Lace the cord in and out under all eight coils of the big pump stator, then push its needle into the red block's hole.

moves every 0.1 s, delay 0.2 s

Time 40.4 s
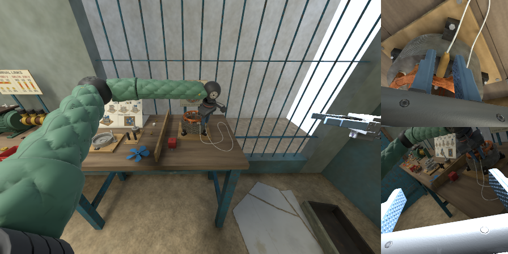C532 R603548339413507549549529582110e662646239 L522599415492597522431511428024e406539377

L502482494
L502477493
L501476494500500499495
L495480501501501495500
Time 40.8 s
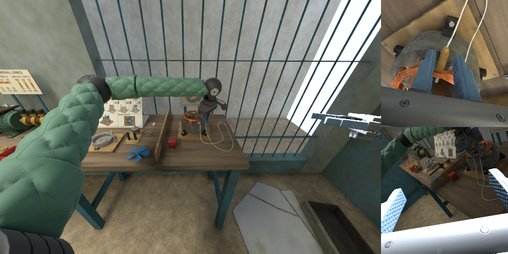C532 R603548339413507549549529582110e662646239 L523591413493597522431511428024e406536377

L487486509501502490500
L481495513500502488500
L478501515500502487500
L481506514500502487500
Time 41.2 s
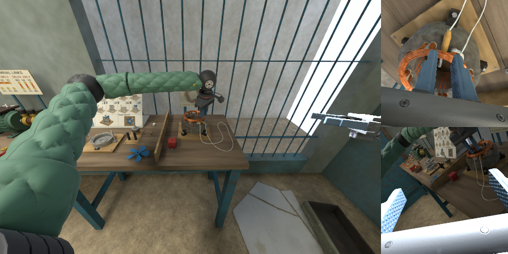C532 R603548339413507549549529582110e662646239 L517587417508597523432522430019e396538373

L485507511501502488500e464516484
L491504506501501493500
L498501501500500498500
hold
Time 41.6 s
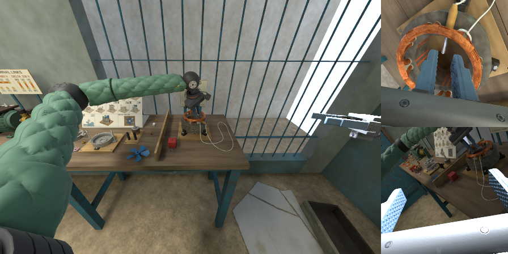C532 R603547339413507549549529582110e662646239 L511589421521595523434531432019e383543368

hold
L502512502
L504524505
L505525505
